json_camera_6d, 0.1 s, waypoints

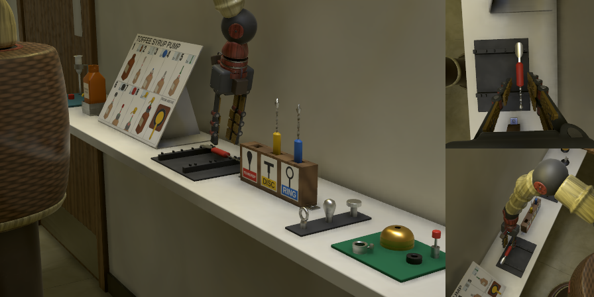R 3 -34 1756, -12 88 46, 85 -14 50, 38. Camera 482, -1 -97 -25
{"arm": {"position": [0.003, -0.034, 1.756], "rotation": [-0.505, -0.452, 0.735, 0.854, -0.141, 0.501], "gripper": 0.038}}

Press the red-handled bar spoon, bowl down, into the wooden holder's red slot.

{"arm": {"position": [0.003, -0.035, 1.756], "rotation": [-0.506, -0.450, 0.736, 0.854, -0.141, 0.501], "gripper": 0.038}}
